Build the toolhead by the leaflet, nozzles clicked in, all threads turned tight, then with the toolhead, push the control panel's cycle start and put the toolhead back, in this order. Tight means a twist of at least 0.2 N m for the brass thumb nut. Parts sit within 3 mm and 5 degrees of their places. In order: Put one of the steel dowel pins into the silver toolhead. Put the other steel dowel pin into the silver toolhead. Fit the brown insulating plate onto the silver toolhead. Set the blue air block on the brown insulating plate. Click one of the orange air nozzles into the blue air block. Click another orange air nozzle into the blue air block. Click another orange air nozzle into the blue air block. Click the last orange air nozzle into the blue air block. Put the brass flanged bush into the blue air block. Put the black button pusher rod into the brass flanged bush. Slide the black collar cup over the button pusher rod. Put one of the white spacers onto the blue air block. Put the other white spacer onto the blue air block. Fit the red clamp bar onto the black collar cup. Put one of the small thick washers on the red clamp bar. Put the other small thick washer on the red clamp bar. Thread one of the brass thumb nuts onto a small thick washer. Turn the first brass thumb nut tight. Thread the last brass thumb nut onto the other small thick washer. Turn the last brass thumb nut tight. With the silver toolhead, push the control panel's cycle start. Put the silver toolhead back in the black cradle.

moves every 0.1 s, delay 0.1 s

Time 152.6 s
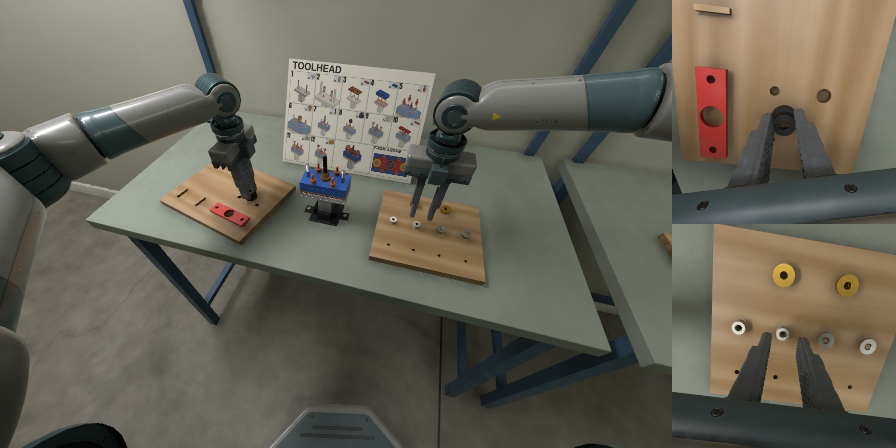C549 R553622363500600500597500474030e624535319 L440629389500600500525500597025e384562325 E502549

L502443499
Re499502501 L505435498e507467506
L512433497e513465508
L520434495e518464510
L532440492
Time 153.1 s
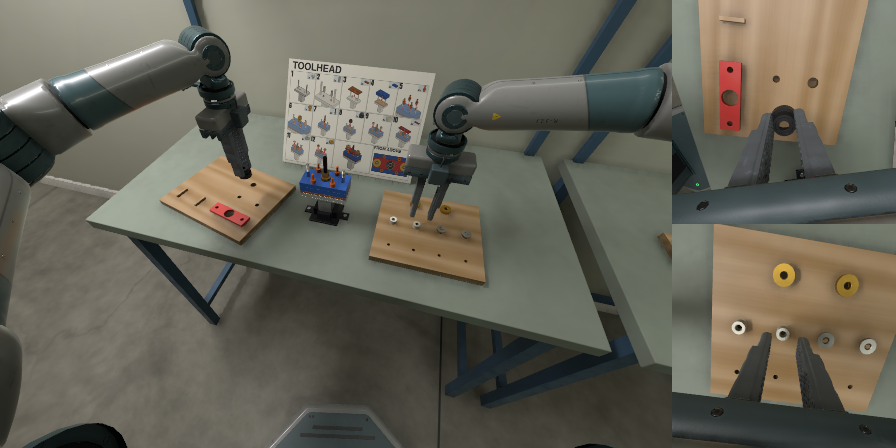C549 R553622363500600500597500474030e624535319 L442607389500600500525500597025e385551326 E502549

L543448490
L553460488e535469515
L560472487e540472516
L565482486e543477516
L567490485
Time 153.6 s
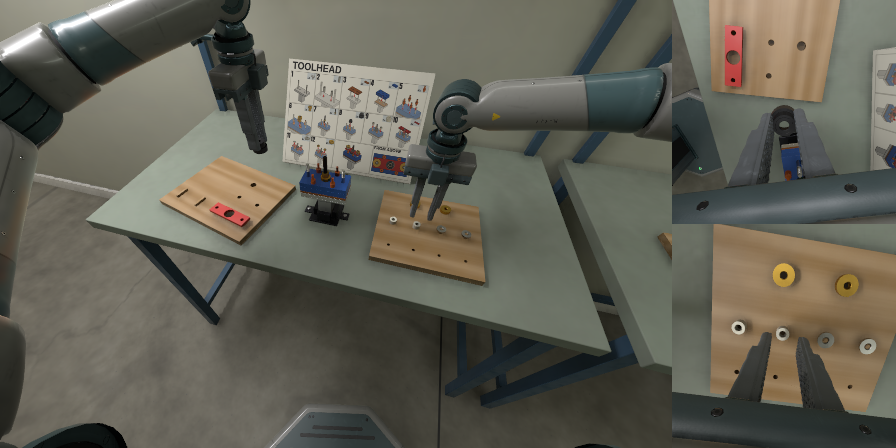C549 R553622363500600500597500474030e623535319 L458588385499600500525500597025e395538331 E502549

L567495485
L567498486
L561499487
L552499488
L537499491
